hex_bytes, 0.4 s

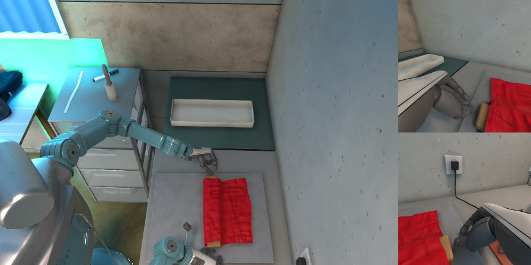R 61 1163 347, 43 77 46, 72 1 -70, 5, tips 16 31 125, 16 60 125, 6 43 75. L 58 1163 709, 45 77 -45, -70 -1 -72, 5, tips 16 -31 125, 15 -60 126, 7 -43 74. Camera 1194, 0 79 62, 100 0 0

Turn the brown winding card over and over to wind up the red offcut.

7C67D17D8800800800F518008008008008008008008008007CD83C7E0800800800F5D800800800800800800800800800
